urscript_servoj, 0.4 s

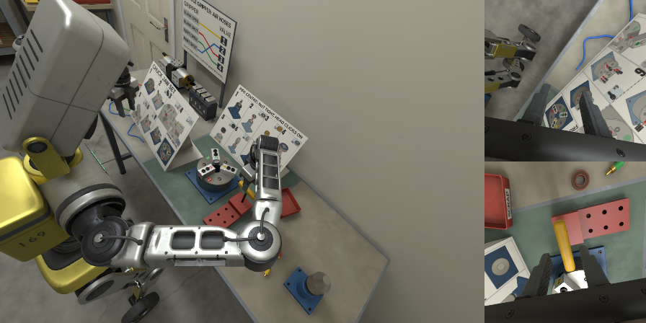R joints 107 48 -103 91 -79 90 -46, 483 -256 176, 0 0 -100, -100 5 0, 40. L joints 109 73 -88 130 108 -102 -10, 309 270 212, 0 0 -100, 94 35 0, 43. Torso joints 428. Base. Camera 54 -445 820, 57 33 -75, 69 -69 21
servoj([1.8683, 0.8463, -1.7892, 1.5898, -1.3745, 1.5718, -0.7983]) # right
rq_move(161) # right
servoj([1.9057, 1.2752, -1.5361, 2.2774, 1.8783, -1.7767, -0.1731]) # left
rq_move(156) # left
set_torso([0.428])
set_base([0.000, 0.000, 0.0000])

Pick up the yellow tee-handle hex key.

servoj([1.8283, 0.8501, -1.8003, 1.5986, -1.4025, 1.5304, -0.8031]) # right
servoj([1.9058, 1.2743, -1.5362, 2.2770, 1.8782, -1.7768, -0.1729]) # left
